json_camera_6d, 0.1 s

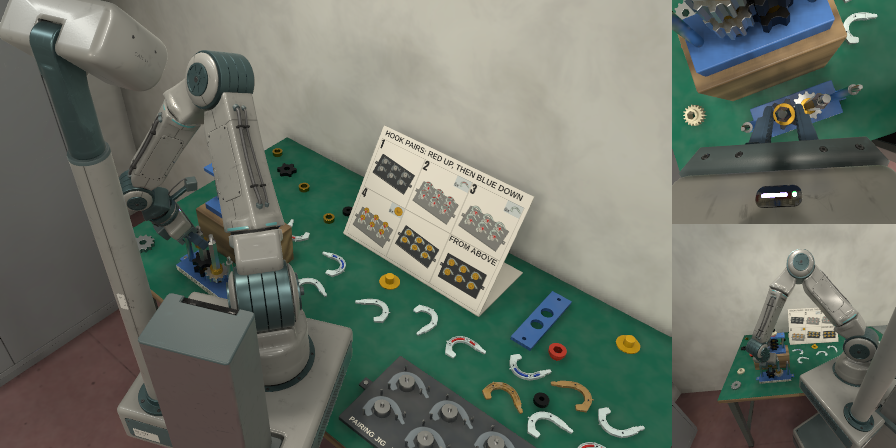R -318 36 1530, 43 48 77, 54 55 -64, 29. Base. Camera 1971, -1 -75 -66
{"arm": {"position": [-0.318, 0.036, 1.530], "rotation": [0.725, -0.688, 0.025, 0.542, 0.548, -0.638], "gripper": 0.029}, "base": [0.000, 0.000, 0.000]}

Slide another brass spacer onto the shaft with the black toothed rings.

{"arm": {"position": [-0.317, 0.061, 1.552], "rotation": [0.726, -0.688, 0.026, 0.542, 0.549, -0.636], "gripper": 0.001}, "base": [0.000, 0.000, 0.000]}
